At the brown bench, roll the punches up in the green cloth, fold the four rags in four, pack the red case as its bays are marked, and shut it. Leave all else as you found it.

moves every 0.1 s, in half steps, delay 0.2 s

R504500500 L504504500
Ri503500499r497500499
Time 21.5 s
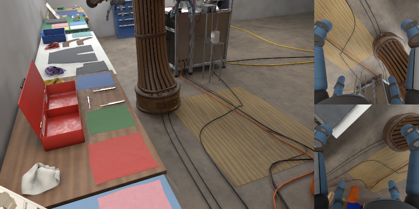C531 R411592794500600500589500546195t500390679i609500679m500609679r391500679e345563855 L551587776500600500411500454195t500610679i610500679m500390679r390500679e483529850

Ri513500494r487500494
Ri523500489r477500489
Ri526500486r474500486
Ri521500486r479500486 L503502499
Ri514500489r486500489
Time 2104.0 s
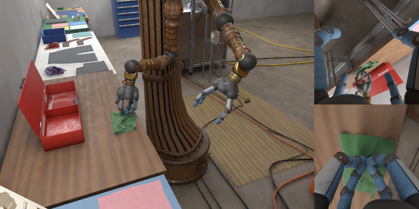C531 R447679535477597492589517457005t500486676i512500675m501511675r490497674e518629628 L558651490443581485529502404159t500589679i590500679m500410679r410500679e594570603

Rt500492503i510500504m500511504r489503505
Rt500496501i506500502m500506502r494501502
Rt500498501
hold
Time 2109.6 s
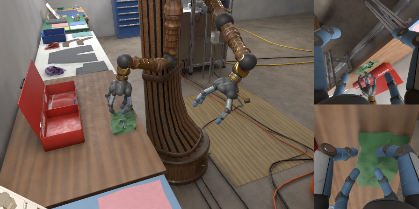C531 R438671532476597493586518452064t500458678i542500678m500541678r459500678e516632617 L558651490443581485529502404159t500589679i590500679m500410679r410500679e594570603

R495504502499502504500t500505500i495500500m500496500r505500500
R495504502499502504500t500503499i496500499m500497499r504500499
R495504502499502504500t500508497i488500496m500490496r511500496
R497504503499502504500t500504500i496500500m500497500r503500500
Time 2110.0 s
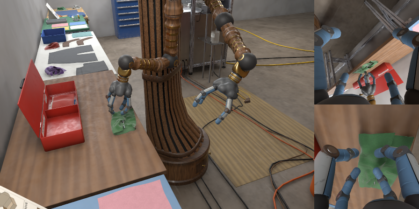C531 R437672532473596492585520451055t500462679i538500679m500537679r463500679e516631619 L558651490443581485529502404159t500589679i590500679m500410679r410500679e594570603

R499506504t500503499i495500498m500495499r505500498
R499508504t500498501i503500502m500503502r497500502
R499510502t500501500i498500500m500499500r502500500
R499510502t500507497i490500496m500491496r509500496
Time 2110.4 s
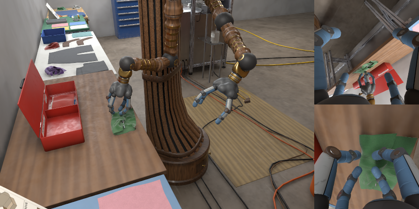C531 R436673533470595492583522449044t500468678i530500677m500531677r469500677e516631620 L558651490443581485529502404159t500589679i590500679m500410679r410500679e594570603

R499510504t500499501i501500501m500501501r499500501
R499508504t500502500i496500499m500495499r504500499
R495504502t500497502i507500503m500506503r494500503
R490500498m500504502
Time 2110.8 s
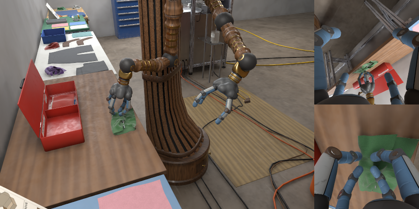C531 R436676533470595492583522449036t500471676i525500676m500527676r474500676e516631621 L558651490443581485529502404159t500589679i590500679m500410679r410500679e594570603

R488498498t500498501
R487498500
R487500500
R487500500
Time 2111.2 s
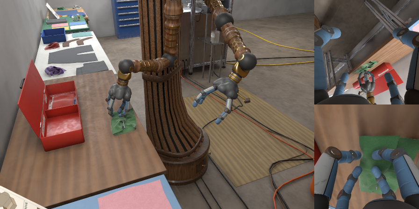C531 R434676532470595492584522450043t500468678i531500678m500532679r469500678e516631620 L558651490443581485529502404159t500589679i590500679m500410679r410500679e594570603

R487500500
R487500500
R487500500
R489500500
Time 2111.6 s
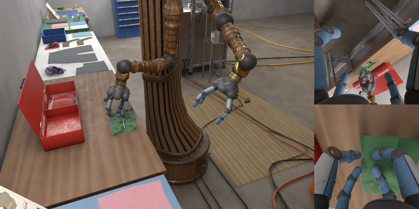C531 R432676531471595492584522450044t500468679i532500678m500532679r468500678e515632617 L558651490443581485529502404159t500589679i590500679m500410679r410500679e594570603

hold
R497498503
hold
hold
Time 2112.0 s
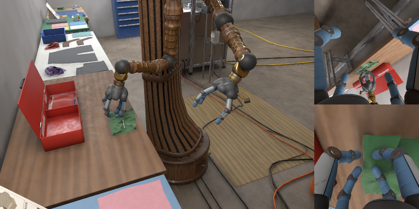C531 R430676531470595492584522450044t500468679i532500678m500532679r468500678e515632615 L558651490443581485529502404159t500589679i590500679m500410679r410500679e594570603

hold
R499492502
R499486502
R499482502
R503482503t500498500i502500500m500502500r498500500
R515486501e505502498
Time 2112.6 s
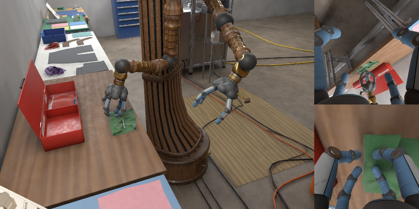C531 R430675531470595492584522450044t500468679i532500679m500532679r468500678e515632615 L558651490443581485529502404159t500589679i590500679m500410679r410500679e594570603

R528494500t500497500i503500500m500503500r497500500
R535496498i503500500m500503500r497500500
R535496498t500497500i503500500m500503500r497500500
R535496498t500497500i503500500m500503500r497500500
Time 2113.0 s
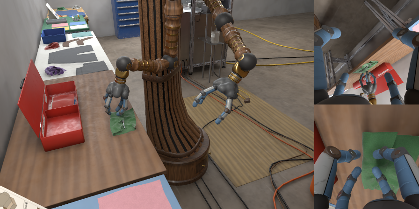C531 R433672531470595492583522449048t500466679i534500679m500534679r466500678e516632616 L558651490443581485529502404159t500589679i590500679m500410679r410500679e594571603

R534496500t500497500i503500500m500503500r497500500
R534496500t500497500i503500500m500503500r496500500
R530496499
R519496501
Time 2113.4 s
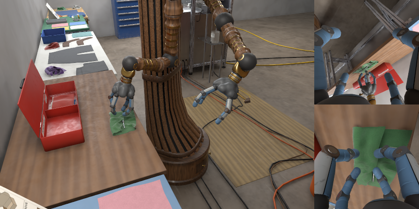C531 R441672530470595492583522449056t500462679i537500679m500537679r463500678e516631621 L558651490443581485529502404159t500589679i590500679m500410679r410500679e594570603

R506498502
hold
hold
R493508502
